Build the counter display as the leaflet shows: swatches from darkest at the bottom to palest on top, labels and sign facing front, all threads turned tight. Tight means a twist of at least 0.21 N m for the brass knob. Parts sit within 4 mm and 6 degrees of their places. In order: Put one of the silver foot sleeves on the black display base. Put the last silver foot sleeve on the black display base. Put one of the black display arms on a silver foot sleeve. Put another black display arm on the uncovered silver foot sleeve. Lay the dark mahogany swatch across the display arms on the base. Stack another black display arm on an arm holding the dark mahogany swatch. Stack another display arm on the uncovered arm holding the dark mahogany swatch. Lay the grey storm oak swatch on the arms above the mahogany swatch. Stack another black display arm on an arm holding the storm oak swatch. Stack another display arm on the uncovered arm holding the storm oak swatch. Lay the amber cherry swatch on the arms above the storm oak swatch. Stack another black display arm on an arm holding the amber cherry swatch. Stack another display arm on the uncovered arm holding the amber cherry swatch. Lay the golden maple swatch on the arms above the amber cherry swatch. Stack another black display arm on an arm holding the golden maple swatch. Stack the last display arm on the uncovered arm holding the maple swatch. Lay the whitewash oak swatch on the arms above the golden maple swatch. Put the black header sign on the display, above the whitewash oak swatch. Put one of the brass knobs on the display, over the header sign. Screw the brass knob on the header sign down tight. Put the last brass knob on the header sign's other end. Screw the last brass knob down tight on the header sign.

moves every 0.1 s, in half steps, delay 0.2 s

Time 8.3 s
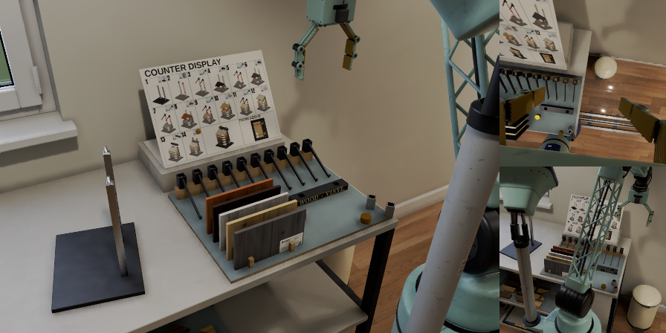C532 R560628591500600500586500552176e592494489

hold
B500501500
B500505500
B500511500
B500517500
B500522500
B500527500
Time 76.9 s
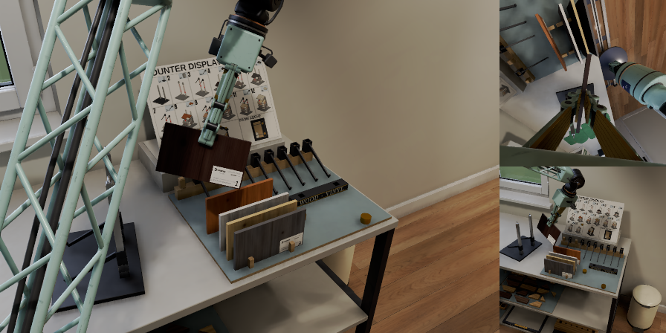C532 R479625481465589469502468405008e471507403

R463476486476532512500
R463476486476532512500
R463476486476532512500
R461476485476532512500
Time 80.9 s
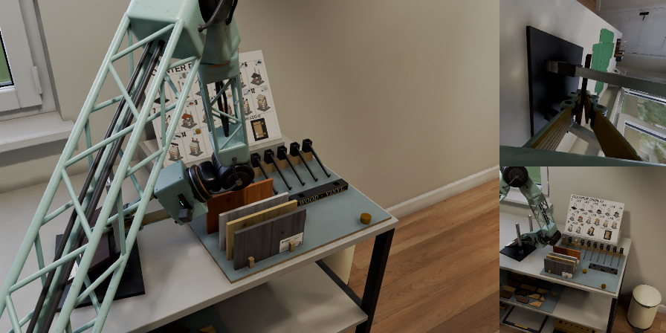C532 R420681461412545484457411486008e479534429

R498516499
hold
hold
R500502500
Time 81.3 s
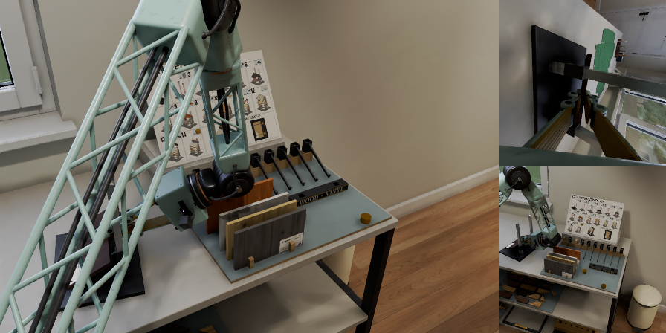C532 R420685460412544484458410486008e480537432

hold
R500500500
R500500500500500500500
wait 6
R500500500500500500510
R500500500500500500509
hold
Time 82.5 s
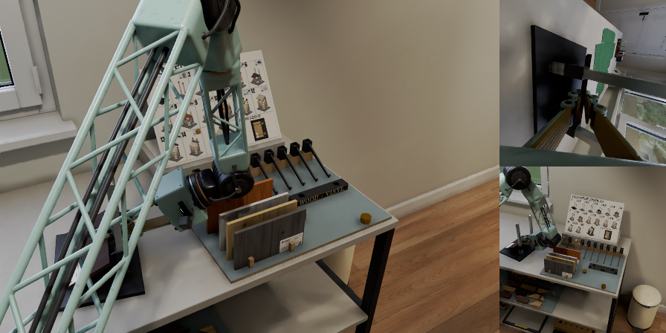C532 R420685460412544484458411486008e480537432

hold
hold
hold
R520490503
R541482509
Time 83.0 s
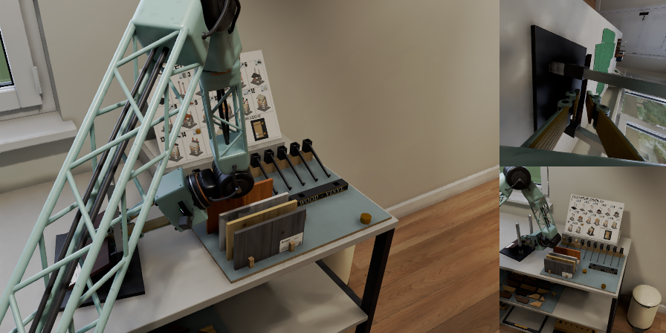C532 R420685460412544484458411486018e480537432

R550478514511498499500
R540482516522496497500
R531484519534492496500
R530488523539488495500
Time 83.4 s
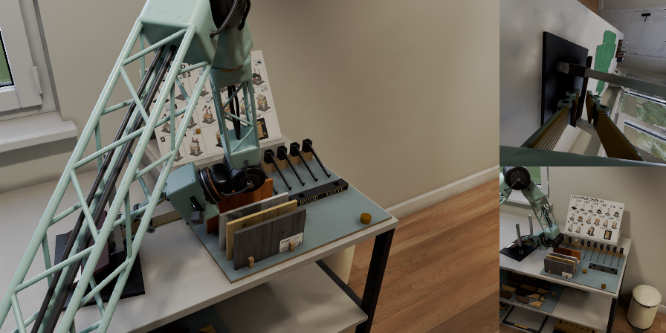C532 R427681462412546486457412481018e484536429

R525490527541486494500
R523492526539486492500
R520492526539486492500
R522492524539486492500
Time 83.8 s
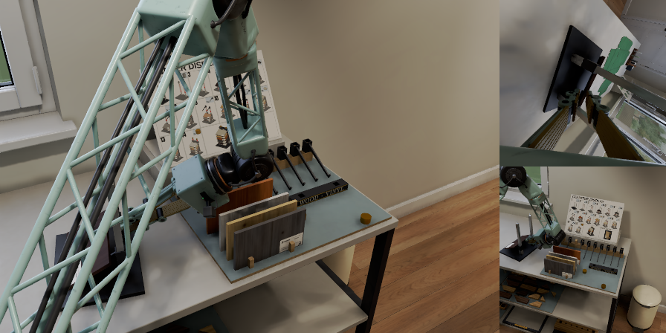C532 R433679467415552492457422455018e485531424

R519494525539484492500
R519494525539484492503
R517494526539484490500
R517494524537482488500
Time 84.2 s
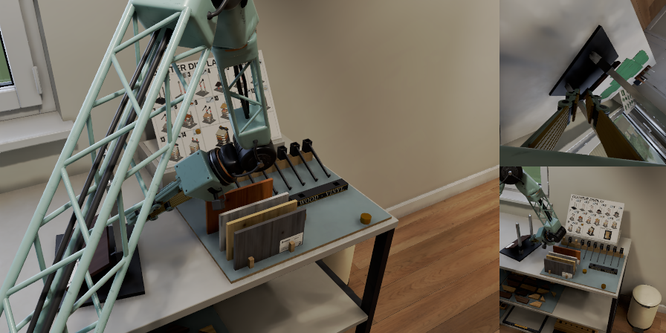C532 R437677472418558497460440430018e484526421

R516494522537482488500
R517496524536482490500
R516494522536480490500
R516496522534480489500
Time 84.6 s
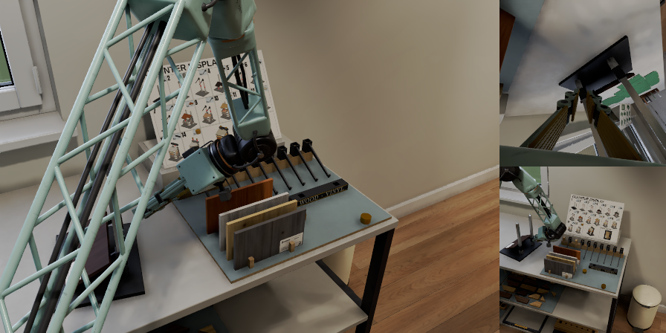C532 R441676477423564503467464412021e482522417

R516496522535480487503
R516494522535480487500
R513494523534478486500
R514494521534478486500
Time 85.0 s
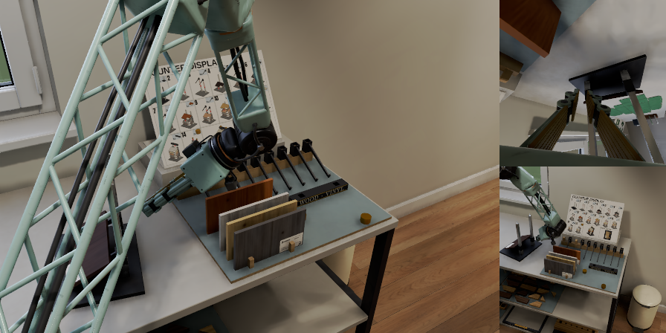C532 R444675482427568508480490403023e481520415

R514496521534476486500
R514496521533476487500
R514496524532476485500
R514496521532476485503
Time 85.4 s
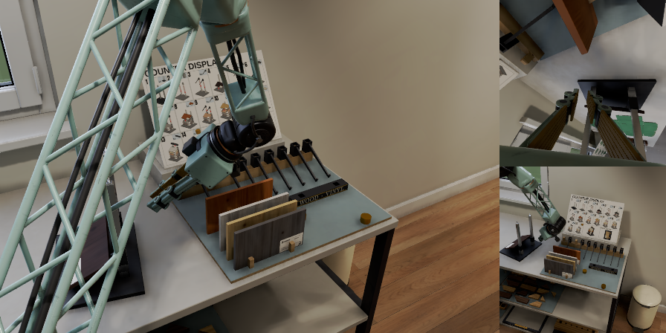C532 R447674486432572513497516401024e479517412

R514494521531476483500
R514496521530476485504
R513496523531476483500
R514498524529476482500
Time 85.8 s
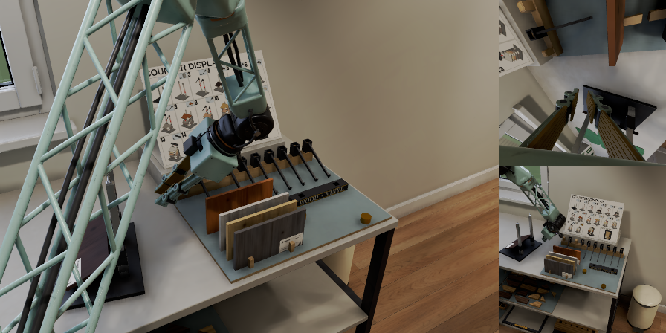C532 R451673491437576518518536409024e478515410

R513496523529476482500
R516494522529474482506
R514494521529474482500
R516494522528474481500
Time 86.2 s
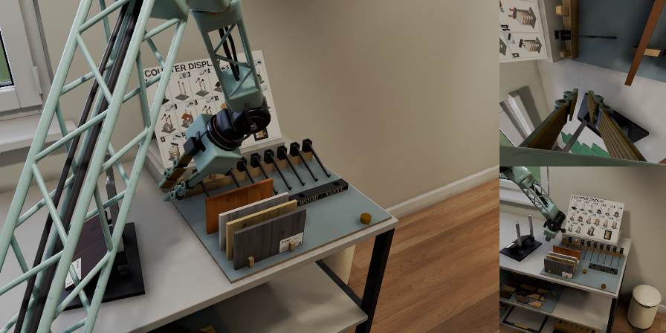C532 R453673495443579523539551423029e476513409

R513496523525474481500
R514496524526474480500
R514498524526472480500
R514496524526472480500
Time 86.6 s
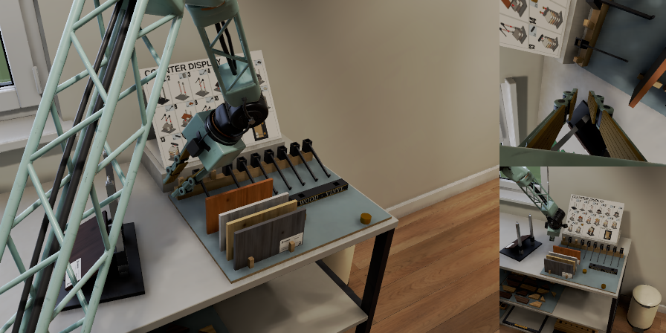C532 R456672500448581527560557443030e475511407

R514496524524472478500
R514496524524472478500
R516496525524472478500
R515498527523472480500
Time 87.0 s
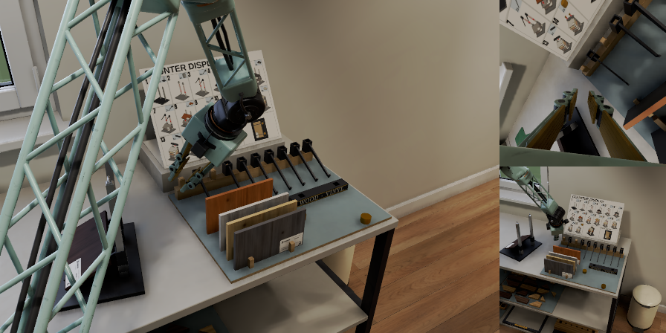C532 R460671505454583531577555468030e473511407

R515496527522472479500
R515498527523472477500
R515498527521472476500
R516498528521472476500
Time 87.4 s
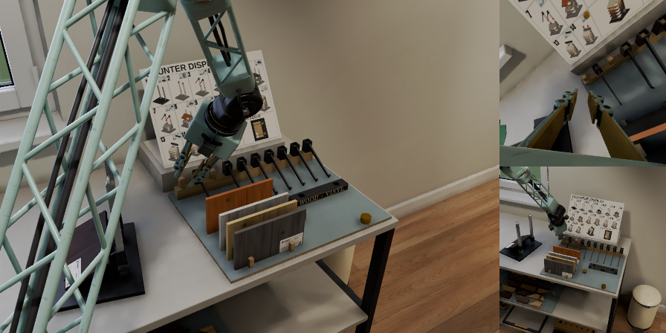C532 R463670510459584535589545495030e472510407

R517498531521472476500
R517498531521472476500
R517500534520472475500
R516504535518472476500
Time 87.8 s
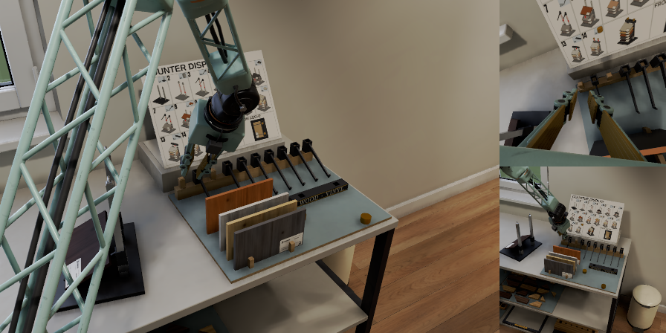C532 R466670516465585540594529520030e471510407

R514506534516474477500
R513508533514476478500
R506510528512480481500
R504514521510484487500
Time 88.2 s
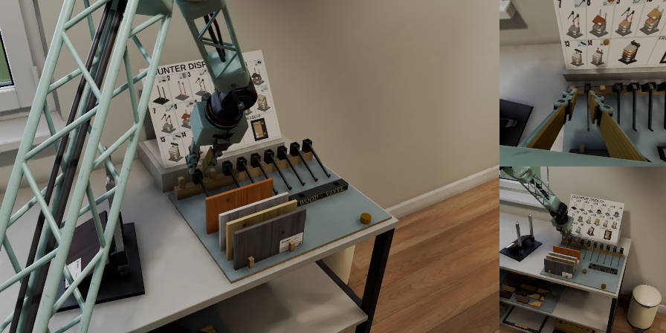C532 R469671523471585543590510542030e470512410

R499514514506492492500
R498512509
hold
hold
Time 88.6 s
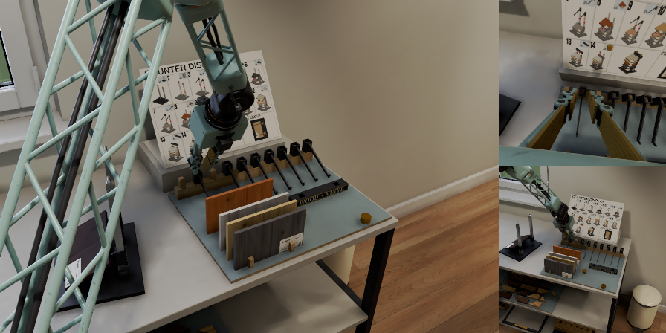C532 R470674527473585545586500551030e470514413

hold
hold
hold
R494516508501500498500
R489532514
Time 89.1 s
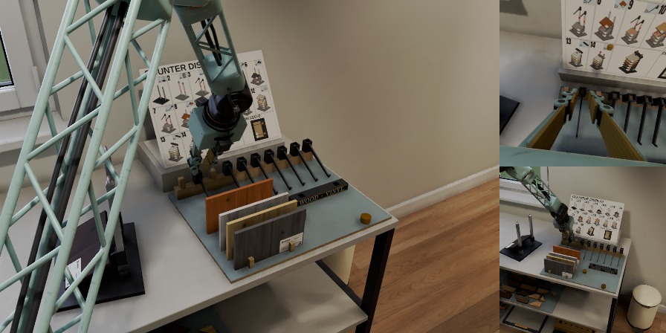C532 R470674527474585545586500550030e469515413

R487542520501500498500
R488534519
R490528515
R493520512
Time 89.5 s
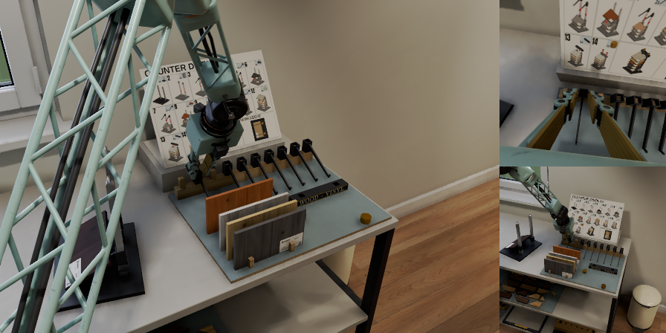C532 R468680530474585545586499551030e469518417

R498508506
hold
hold
R500500500500500500480
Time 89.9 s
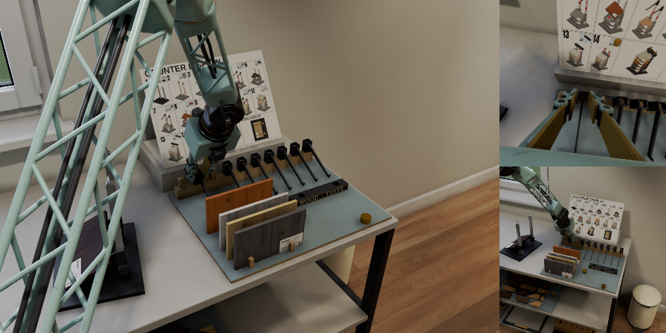C532 R467684533475585546586499551030e468521421

hold
hold
hold
hold
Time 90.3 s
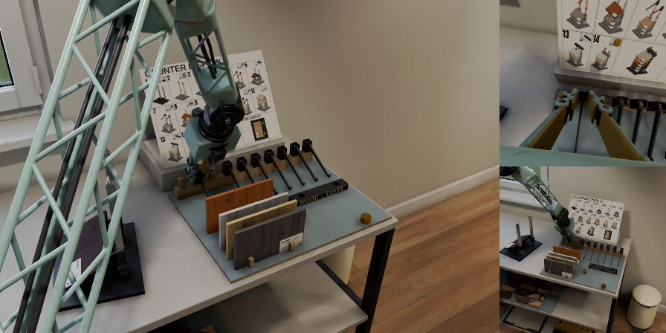C532 R467684533475585546586499551023e468521421

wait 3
R500480500
R500458500
R498440499500502500500
R497436498500506500500
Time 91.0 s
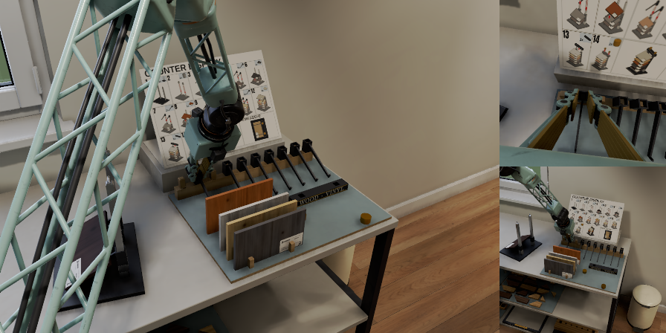C532 R467683533475585546586499550022e468521420

R483432492500514500500
R471426488500524500500
R462432490498530499500
R461440498498532499500
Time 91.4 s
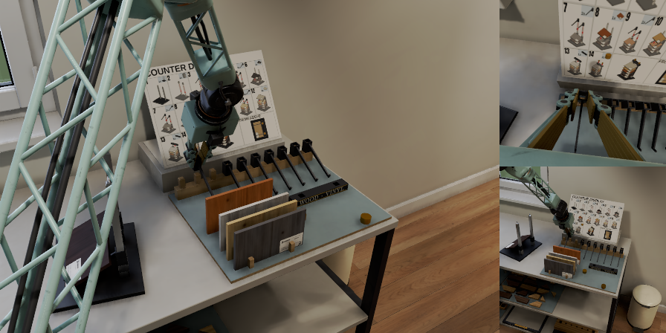C532 R466670532476585547589499546022e465513412

R462450503497528500500
R466458504498526499500
R472464503500524500500
R472466503500522500500
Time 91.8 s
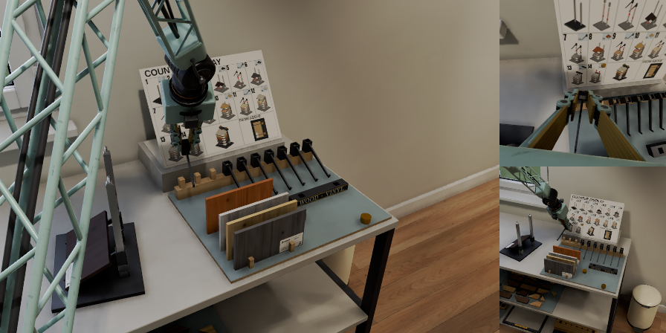C532 R458657531487585551597499526022e454504403

R476468499500520500500
R475472496500520500500
R477472494500522500500
R477472490499522502500
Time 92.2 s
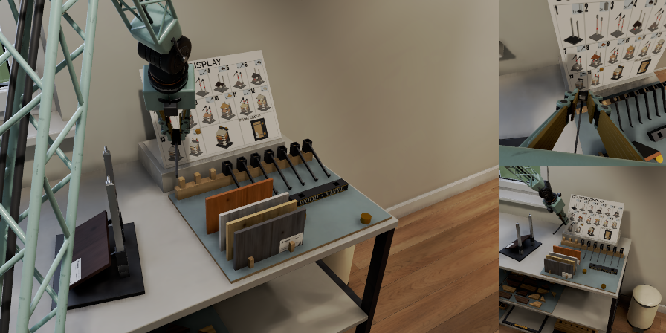C532 R452650531495585552599499510022e447501398

R478474486499522502500
R480476484500522500500
R479476478498522499500
R480476474498524499500
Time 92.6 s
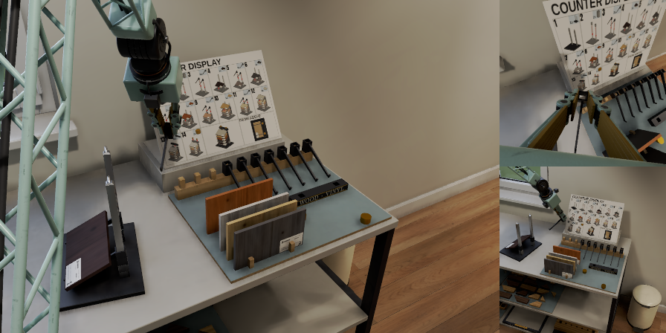C532 R447644529502585552600500495022e442498394

R479476471498526499500
R477474467498530499500
R477472462497534500500
R477470454497538500500
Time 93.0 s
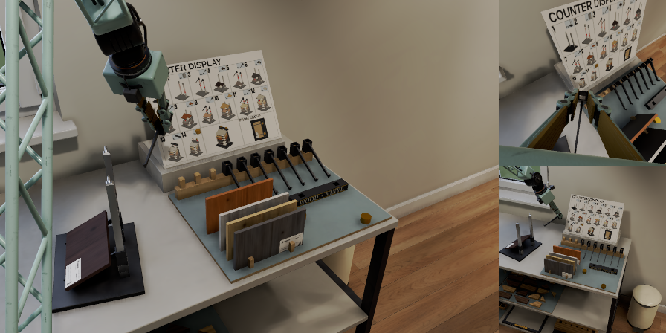C532 R443639524511585551598500479022e436494388

R477470449497540500500
R475472445498540499500
R476474443498540499500
R476474440497540500500
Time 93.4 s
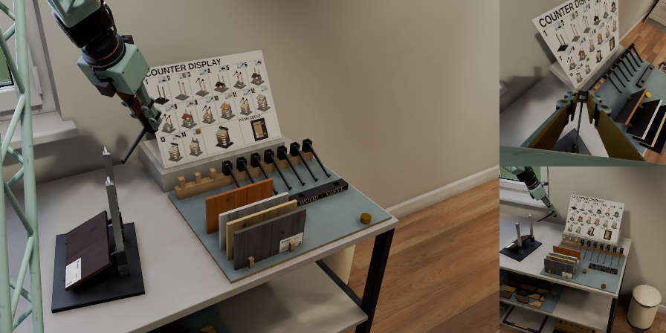C532 R438633515523586546589501455022e430491381

R475474437494542501500
R474476436494542501500
R472474435494542501500
R470472431497542500500
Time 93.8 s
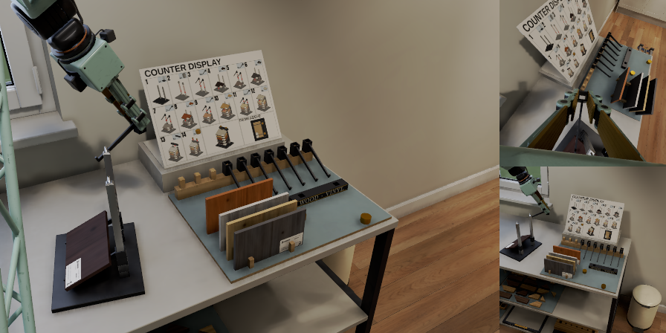C532 R433627503534585539573502432022e425489375

R468472427494540501500
R467474429494538501500
R463476433494536501500
R466488446494528501500
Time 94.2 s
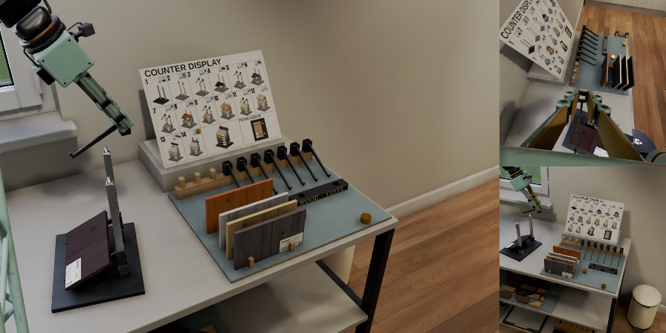C532 R427621490543586528551502414022e420487370

R472506461494520501500
R484518478494512501500
R493520489
hold
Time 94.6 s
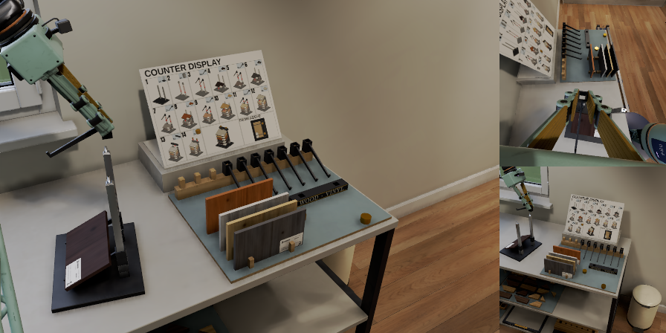C532 R420618479548586518533501406022e417487368

R500506500
hold
hold
hold
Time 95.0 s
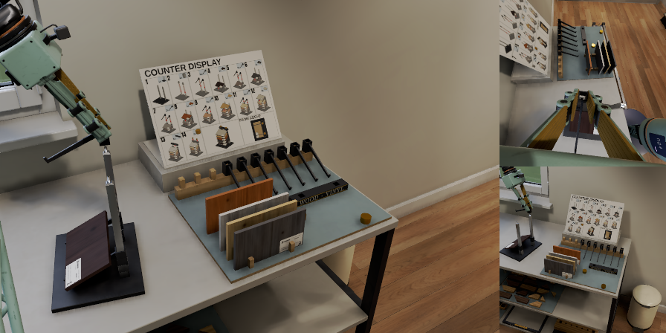C532 R419621477548586515531500405022e416487370

R500510500500502500500
R502520501
R502526501
R500524500
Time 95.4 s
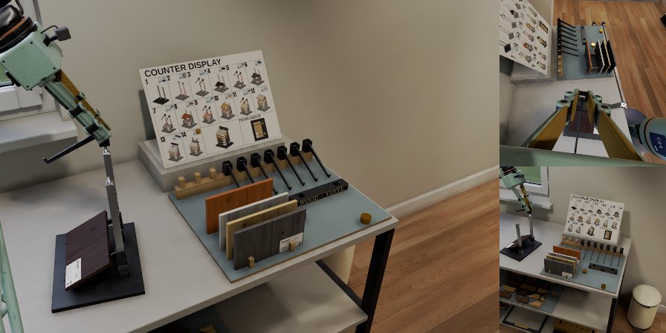C532 R419622477548587515530500405022e416488370

R498524499
R500528500
R501542498
R500558500
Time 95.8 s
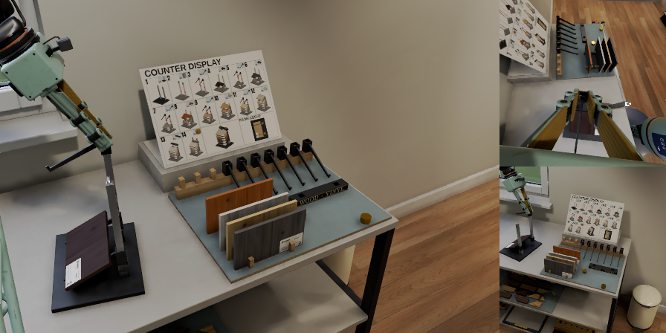C532 R420627477548586515530500405022e415489373

R499578502
R500590500
R500598500
R500596500
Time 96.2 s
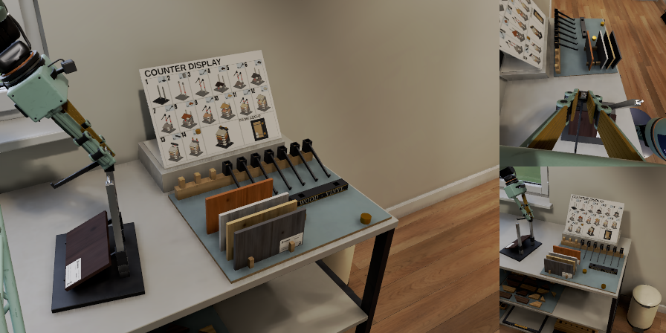C532 R420641477549586514530499405022e412492379

R500592500
R500586500
R500572500
R500556500
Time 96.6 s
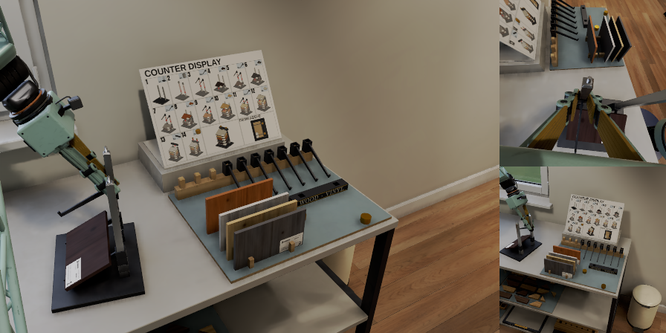C532 R420661477549586515530499405022e408499390

R500536500
R500524500
R500510500
R500504500
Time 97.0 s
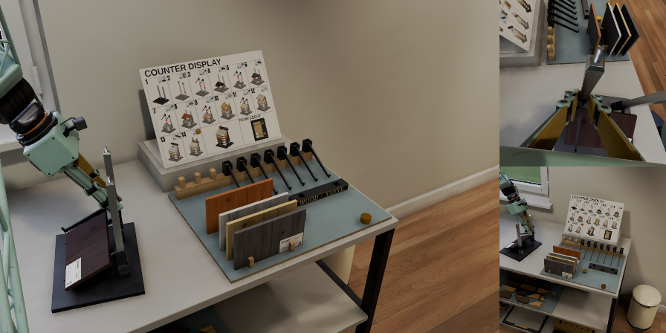C532 R420671478548586515530499405022e405504398

hold
hold
R500500500
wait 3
R500500500500500500510
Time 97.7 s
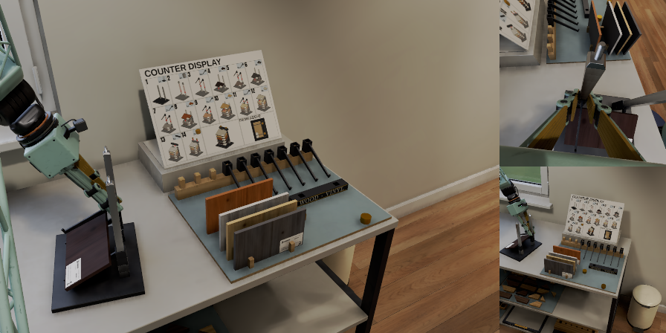C532 R420672477548587515530500405022e405505398

R500500500500500500509
hold
hold
hold
hold
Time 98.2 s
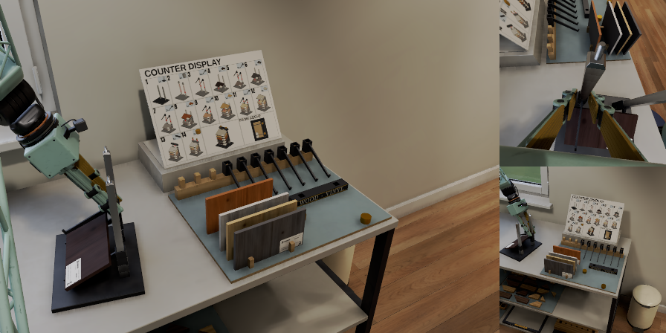C532 R420672477548587515530500405031e405505398

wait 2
R490484497
R481464492
R469438488497492500500
R461420488493484502500
R461402488489478504500
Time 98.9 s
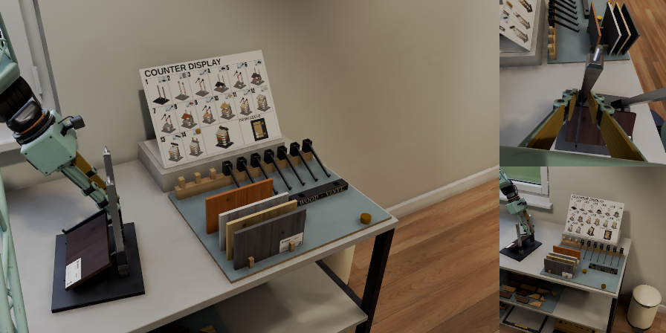C532 R418669477548586515530500405031e405503396

R466394489486476505500
R473392492486474505500
R481392495486472505500
R494394501483470505500
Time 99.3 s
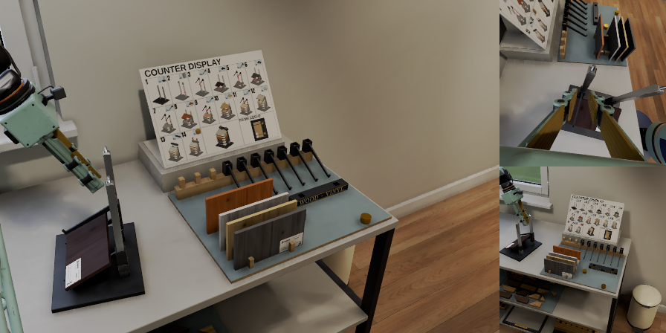C532 R410650474544588517544495410031e408494381

R509402512483470505500
R528428532483470505500
R547456550486470505500
R564486565486470505500
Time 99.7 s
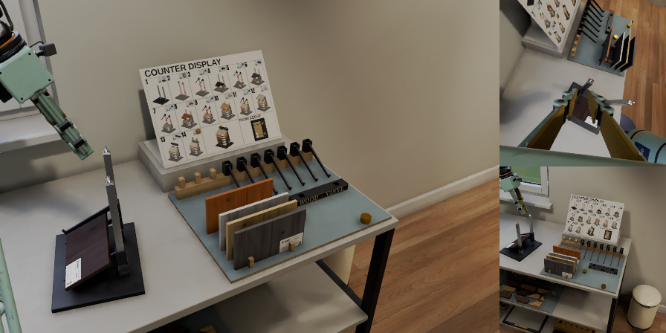C532 R408628474536592517563489423031e415487368

R570506570485468503500
R570524573485466503500
R569532571486464505500
R567536567489464504500
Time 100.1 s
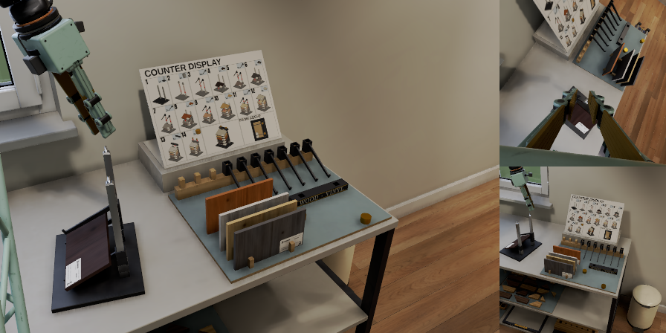C532 R420622486529595513579484440031e422488373

R567540567489464504500
R564542565488466503500
R566542565488466503500
R564542565489466504500
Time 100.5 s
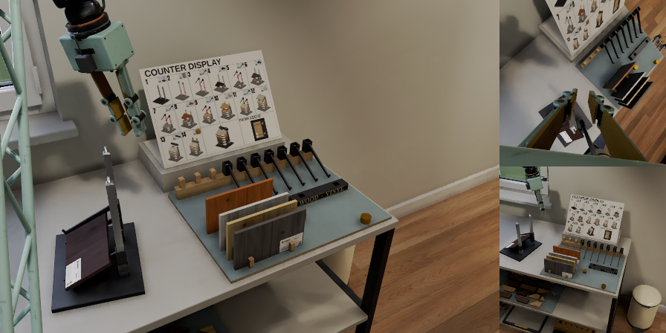C532 R433630500522597509592483464031e429494388

R565544566488464506500
R567544567488464506500
R567546570489466504500
R570546570489466504500
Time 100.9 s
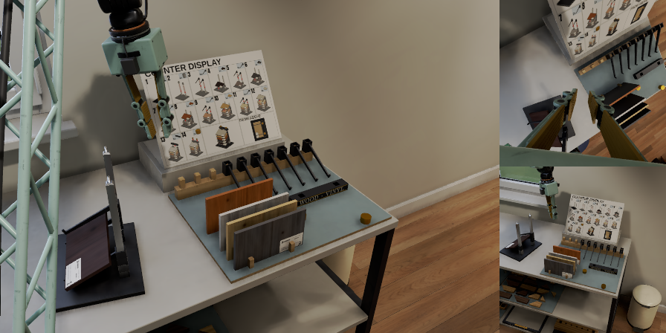C532 R447638513516599503598484490031e436504404

R569546571488466503500
R572550574488466503500
R570552573489468504500
R571556571489470504500
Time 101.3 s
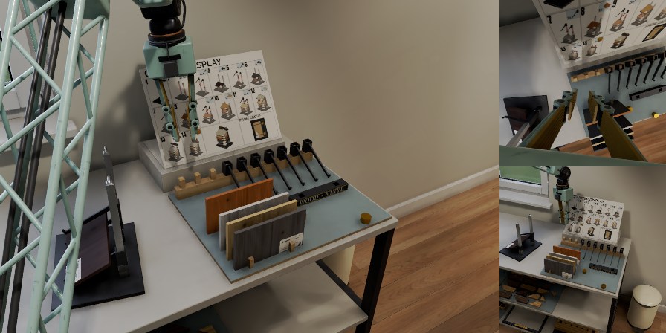C532 R461647527512599495598489517031e445519422

R571558568490472503500
R565558563493474502500
R558556553494478501500
R540552536497484500500
